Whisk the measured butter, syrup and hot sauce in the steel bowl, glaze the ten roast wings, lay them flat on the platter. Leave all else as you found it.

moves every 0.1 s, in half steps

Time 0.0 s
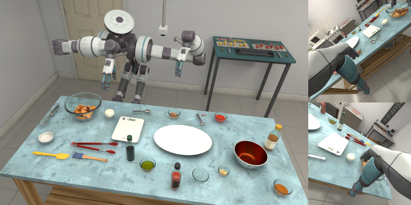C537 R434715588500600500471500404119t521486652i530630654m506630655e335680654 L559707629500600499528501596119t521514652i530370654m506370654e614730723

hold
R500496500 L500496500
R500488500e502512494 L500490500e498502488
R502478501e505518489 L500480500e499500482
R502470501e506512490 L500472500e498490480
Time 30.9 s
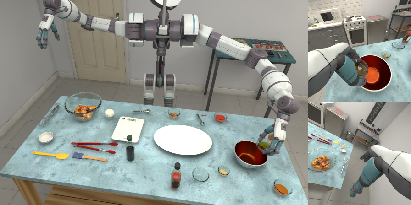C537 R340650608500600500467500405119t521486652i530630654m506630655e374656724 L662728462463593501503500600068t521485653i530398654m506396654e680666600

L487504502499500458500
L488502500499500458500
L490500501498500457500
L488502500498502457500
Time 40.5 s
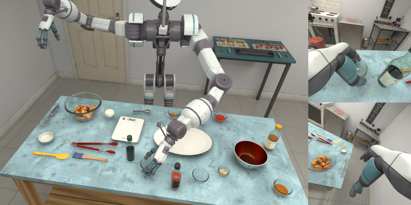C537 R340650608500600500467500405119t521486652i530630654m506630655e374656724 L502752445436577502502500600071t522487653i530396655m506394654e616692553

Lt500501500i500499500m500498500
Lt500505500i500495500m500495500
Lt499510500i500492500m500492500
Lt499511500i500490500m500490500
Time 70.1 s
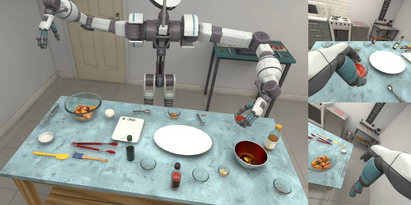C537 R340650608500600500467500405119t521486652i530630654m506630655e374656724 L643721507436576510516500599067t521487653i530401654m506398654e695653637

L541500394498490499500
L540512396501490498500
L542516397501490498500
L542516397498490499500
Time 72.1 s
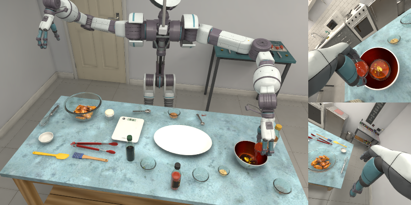C537 R340650608500600500467500405119t521486652i530630654m506630655e374656724 L660729461514599500502500600067t521487653i530401654m506398654e680649595

L484500500499502458500
L484502500498500457500e484490472
L484502500499500455500
L481500500500500456500
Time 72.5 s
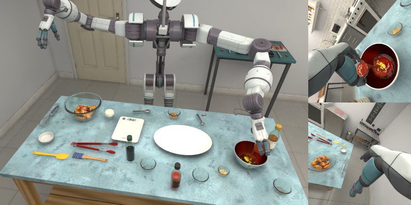C537 R340650608500600500467500405119t521486652i530630654m506630655e374656724 L658729460542591499502500600067t521487653i530401654m506398654e677648591

L483502502499500458500
L481504500499502458500
L483506502500502456500
L481504500500500456500e465500456
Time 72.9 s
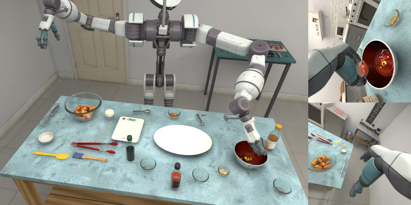C537 R340650608500600500467500405119t521486652i530630654m506630655e374656724 L655729460566575498503501600067t521487653i530401654m506398654e673648584

L483506502499500458500e464500455
L484506500498500460500
L486508501500500465500
L488504500502500473500
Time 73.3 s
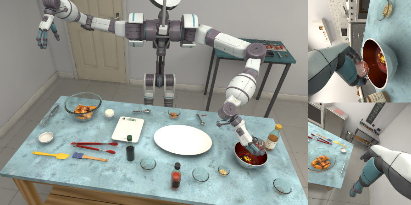C537 R340651608500600500467500405119t521486652i530630654m506630655e374656724 L653729460583555497503501600067t522487653i530401654m506398654e666650576

L496500500500500484500
hold
hold
hold
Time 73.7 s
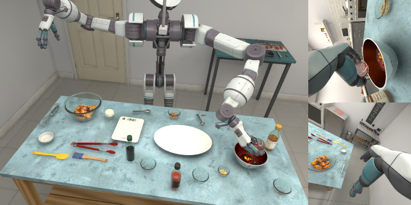C537 R340650608500600500467500405119t521486652i530630654m506630655e374656724 L652729460586551497503501600067t522487653i530401654m506398654e664650574

hold
hold
hold
hold
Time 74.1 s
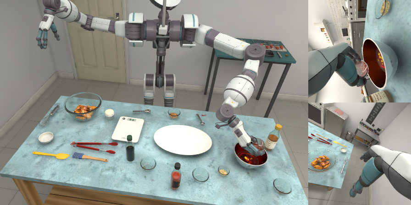C537 R340650608500600500467500405119t521486652i530630654m506630655e374656724 L652729460586551497503500600067t522487653i530401654m506398654e664650574

hold
hold
hold
hold
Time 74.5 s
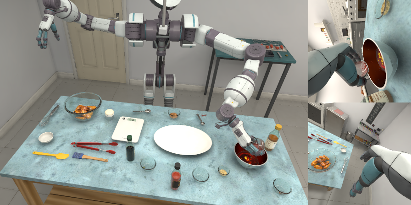C537 R340650608500600500467500405119t521486652i530630654m506630655e374656724 L652729460586551497503500600067t522487653i530401654m506398654e664650574

hold
hold
L506496501502500517500t500481498i500513499m500508499
L513494501502500536500
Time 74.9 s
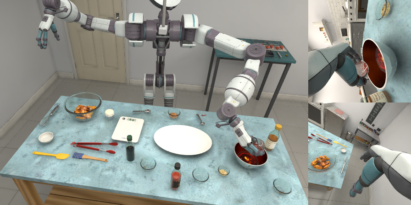C537 R339651608500600500467500405119t521486652i530630654m506630655e374656724 L653729460582557498503500600067t521487653i530401655m506398654e665650575

L523490500502498552500e545484550
L525494501501498561500e546486555
L528492500502500564500e546490560
L529492498501500566500e542494559
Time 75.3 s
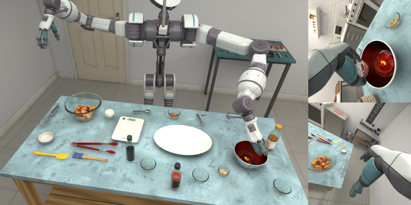C537 R340650608500600500467500405119t521486652i530630654m506630655e374656724 L657729461553585499503499600067t521487653i530401655m506398654e674648585

L526492499501500566500
L524492498501498566500
L524490498501500566500
L524490498501500566500
